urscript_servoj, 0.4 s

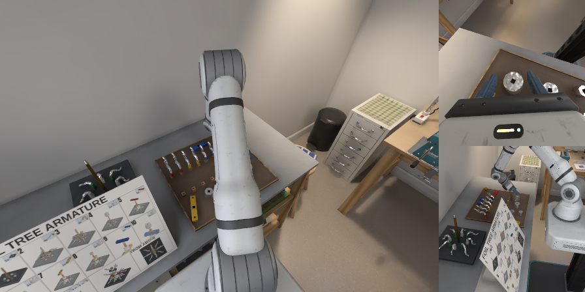R joints 27 49 103 -40 64 -26, 392 -318 85, -63 -32 -71, -47 89 1, 66. Torso joints 529. Base. Camera -10 104 781, 57 -39 -72, -57 -82 0
servoj([0.4797, 0.8540, 1.8023, -0.6956, 1.1209, -0.4490])
rq_move(102)
set_torso([0.529])
set_base([0.000, 0.000, 0.0000])

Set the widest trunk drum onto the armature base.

servoj([0.4763, 0.8874, 1.7934, -0.6947, 1.1057, -0.4267])
